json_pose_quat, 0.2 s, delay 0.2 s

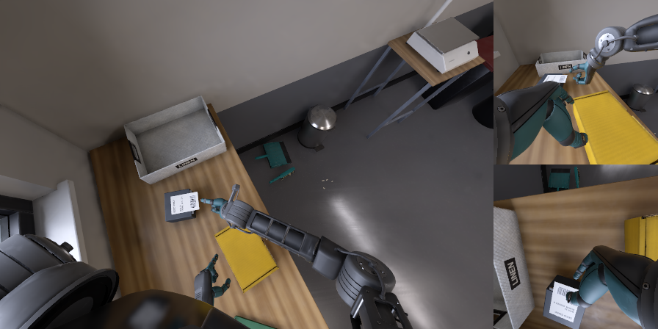R 272 231 109, -17 93 -32, 20 -28 -94, 17, tips 15 24 124, 16 69 126, 6 43 74, -10 40 66. L 83 54 149, 43 -28 -86, -56 -83 -1, 43, tips 15 -14 124, 15 -101 125, 6 -43 74, -10 -40 66. Base. Head 26 69. Camera 210 24 895, 33 16 -93, 43 -90 0
{"right": {"position": [0.272, 0.231, 0.109], "rotation": [0.585, -0.800, -0.132, 0.007], "gripper": 0.017, "thumb": [0.015, 0.024, 0.124], "index": [0.016, 0.069, 0.126], "middle": [0.006, 0.043, 0.074], "ring": [-0.010, 0.040, 0.066]}, "left": {"position": [0.083, 0.054, 0.149], "rotation": [0.074, 0.923, -0.281, 0.253], "gripper": 0.043, "thumb": [0.015, -0.014, 0.124], "index": [0.015, -0.101, 0.125], "middle": [0.006, -0.043, 0.074], "ring": [-0.010, -0.040, 0.066]}, "base": [0.000, 0.000, 0.000], "head": [0.448, 1.201]}

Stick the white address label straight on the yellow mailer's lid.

{"right": {"position": [0.272, 0.231, 0.108], "rotation": [0.584, -0.801, -0.131, 0.008], "index": [0.015, 0.069, 0.126], "middle": [0.006, 0.044, 0.074], "ring": [-0.010, 0.040, 0.065]}, "left": {"gripper": 0.037, "thumb": [0.015, -0.017, 0.124], "index": [0.015, -0.093, 0.126], "middle": [0.006, -0.044, 0.074], "ring": [-0.010, -0.040, 0.067]}}
